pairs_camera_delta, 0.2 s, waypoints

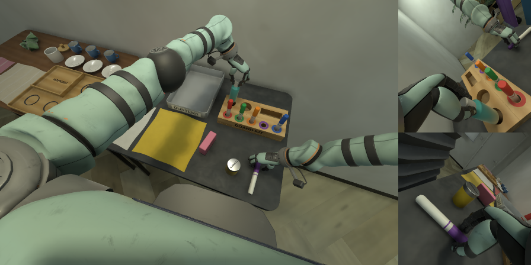R 233 135 632, 0 53 85, -91 -35 21, 30, tips 13 18 104, 17 60 105, 4 60 105. L 153 -201 650, 1 50 87, -95 -26 17, 13, tips 13 -25 105, 18 -50 106, 2 -51 105. Base. Head 17 57. Camera 639, -2 -50 -87

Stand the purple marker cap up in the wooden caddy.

R: position x=+0 y=+2 z=+4 rotation rx=+0.1 ry=+0.0 rz=+0.0 grip=+1 thumb thumb_x=+0 thumb_y=+1 thumb_z=+0 index index_x=+0 index_y=+0 index_z=+0 middle middle_x=+0 middle_y=+0 middle_z=+0 | L: position x=+0 y=+0 z=+0 grip=-13 thumb thumb_x=+1 thumb_y=-19 thumb_z=-7 index index_x=-1 index_y=+12 index_z=-4 middle middle_x=+1 middle_y=+5 middle_z=-2 | base forward=+0 left=+0 turn_left=+0.0
